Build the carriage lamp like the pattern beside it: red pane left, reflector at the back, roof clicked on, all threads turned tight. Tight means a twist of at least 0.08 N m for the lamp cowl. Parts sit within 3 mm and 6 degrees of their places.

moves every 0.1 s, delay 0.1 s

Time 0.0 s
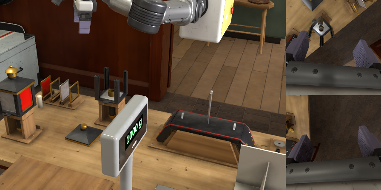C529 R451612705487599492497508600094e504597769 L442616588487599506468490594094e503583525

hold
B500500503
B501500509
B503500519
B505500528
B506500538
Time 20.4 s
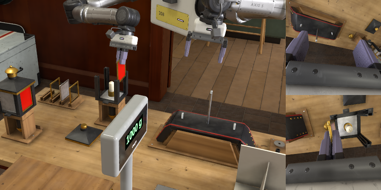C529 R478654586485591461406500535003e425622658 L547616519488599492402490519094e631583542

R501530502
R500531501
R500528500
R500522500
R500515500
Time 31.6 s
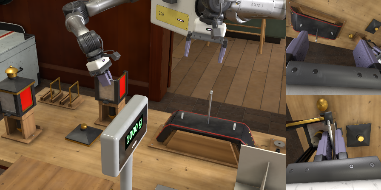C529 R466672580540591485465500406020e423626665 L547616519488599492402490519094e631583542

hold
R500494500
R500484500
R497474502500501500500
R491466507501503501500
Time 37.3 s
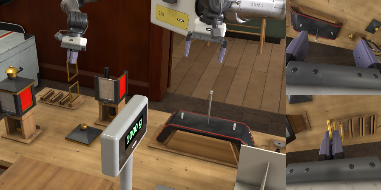C529 R427662614486593465406499535003e411619707 L547616519488599492402490519094e631583542

R538470475502500499500
R538471474502500499500
R539472473
R539475473501500499500
R536479476
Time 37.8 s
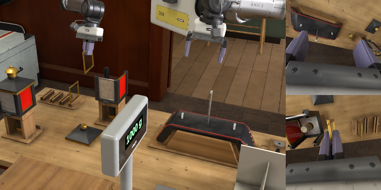C529 R447647600488594467406500535003e413612683 L547616519488599492402490519094e631583542

R526490482
R515501490500500500500
R506505496
hold
hold
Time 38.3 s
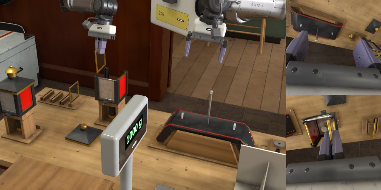C529 R457644593488594468406500535003e416612674 L547616519488599492402490519094e631583542

hold
R500502500
R501505500500499500500
R500506499
R500505499
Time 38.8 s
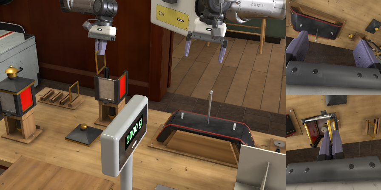C529 R457646593488594468406500534003e416613674 L547616519488599492402490519094e631583542

R499504498
R499504499
R500505500
R501506501498500500500
R501510502496500501500
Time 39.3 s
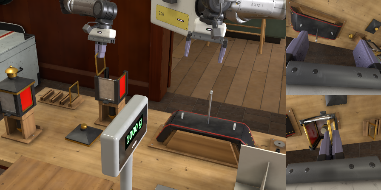C529 R457649593488594467406500534003e416615674 L547616519488599492402490519094e631583542

R501515504495500502500e499508507
R501522503495500502500e499511508
R501527503496500501500
R501531502
R500531501
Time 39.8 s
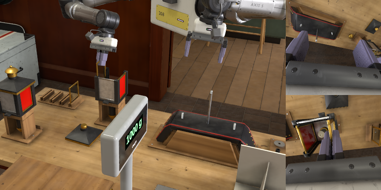C529 R458661594486591460406500534003e416622678 L547616519488599492402490519094e631583542

R500528500
R500522500
R500516500
R500510500
hold
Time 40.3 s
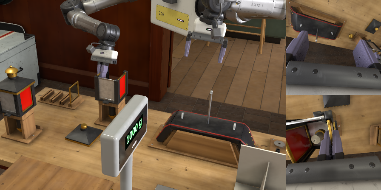C529 R458672594486591460406500534003e417628679 L547616519488599492402490519094e631583542

R500501500
hold
hold
R500501500500500500525
hold
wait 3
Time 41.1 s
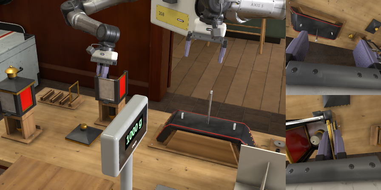C529 R458672594486591460406500534018e417629679 L547616519488599492402490519094e631583542

hold
hold
hold
R500494500
R500484500
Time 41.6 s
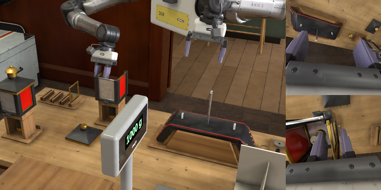C529 R458671594486591460406500534028e417628679 L547616519488599492402490519094e631583542

R496476503
R489471509e492479509
R479478518
R467493527
R461510533
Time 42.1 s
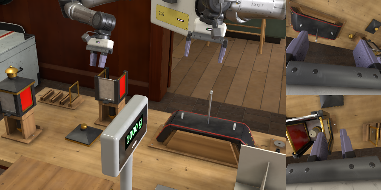C529 R449661601486591460406500534028e413621689 L547616519488599492402490519094e631583542

R460519535
R463524533500501500500
R464528530e499503545
R467533528
R469538526
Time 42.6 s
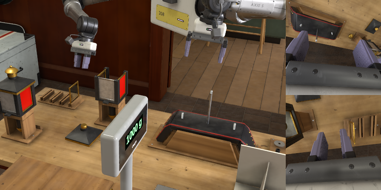C529 R430674618486591460406501535028e412623714 L547616519488599492402489519094e631583542

R475543522
R481545516
R488542510
R495536505e504512500
R499529501
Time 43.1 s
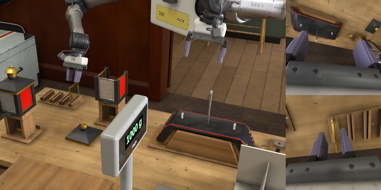C529 R421696626486591460406500535028e415631722 L547616519488599492402490519094e631583542

R500523499
R500515500
R501507500
hold
hold
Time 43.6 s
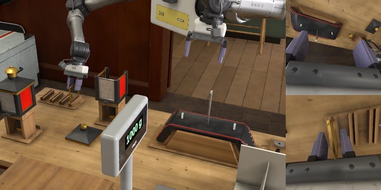C529 R421703626486591460406500535028e416634721 L547616519488599492402490519094e631583542

R499499500
R499499500500500500472
hold
R500500500
hold
hold
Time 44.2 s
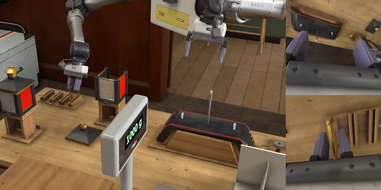C529 R421703626486591460406500535014e416634721 L547616519488599492402490519094e631583542

hold
hold
hold
R500494500
R500485500
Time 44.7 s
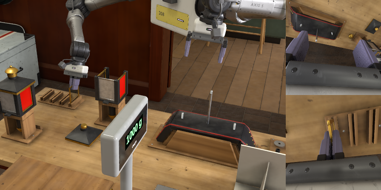C529 R421702626486591460406500535003e416634721 L547616519488599492402490519094e631583542

R500472500501499501500
R501461500502496501500
R502456499503491501500
R503458499504485501500e493474498
R505461498505482501500e493474496
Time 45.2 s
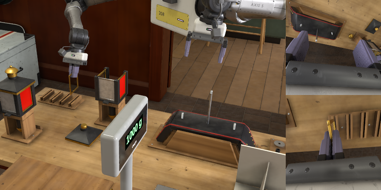C529 R422683626489592463403497523003e413624722 L547616519488599492402490519094e631583542

R507464497505482501500e494476494
R509466496505481501500
R510467496505481501500
R511468495504481500500
R513468494503481500500
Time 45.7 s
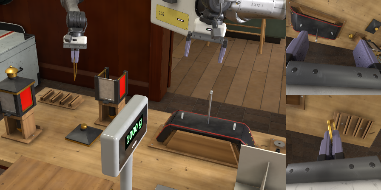C529 R427665624500595469401495488003e410613718 L547616519488599492402490519094e631583542

R515469494503481500500
R518470492503481500500
R520472491502481499500
R521474490502481499500
R523477489502481499500
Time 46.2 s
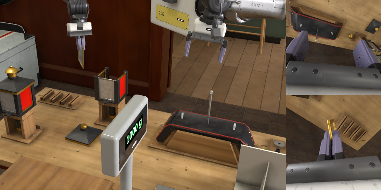C529 R437649620510596475411497454003e409606710 L547616519488599492402490519094e631583542

R526479488501481499500e500487476
R528482487500481499500
R529484487500481498500
R530488486500481498500
R531490485500481498500
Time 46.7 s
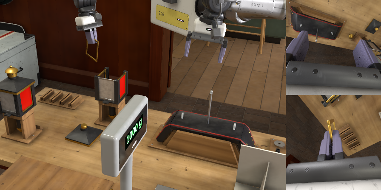C529 R451640613520596481433500426003e410602696 L547616519488599492402490519094e631583542

R531493485499481497500
R532496485499481497500
R534501484498482497500
R538506482498484497500
R534511484498489497500
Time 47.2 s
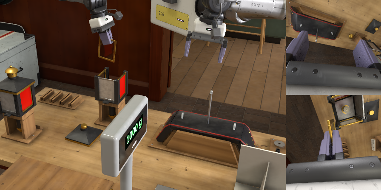C529 R469639604530594488461500408003e413604679 L547616519488599492402490519094e631583542

R522515489499495499500
R509513495500498500500
R503507499
R500501500
hold
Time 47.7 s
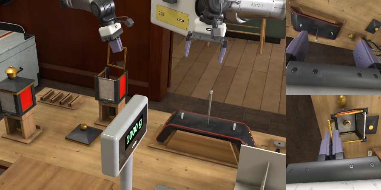C529 R475644601532594489466500406003e415607674 L547616519488599492402490519094e631583542

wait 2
R500502501
R500505501e499500502
R501506501e500499500
R501505500
R501504499
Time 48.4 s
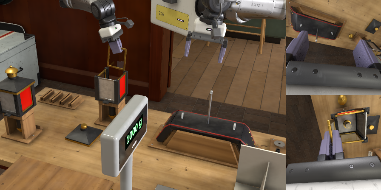C529 R475646601532594489466500406003e415607674 L547616519488599492402490519094e631583542

R501504499
R501505500500500499500
R500506501499500498500
R498511501498500496500
R497516501498500495500
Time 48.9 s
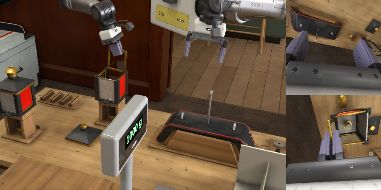C529 R475649601533594488466500406003e415610675 L547616519488599492402490519094e631583542

R497522501499500495500
R498527501499500496500
R499531501
R500531500
R500527500
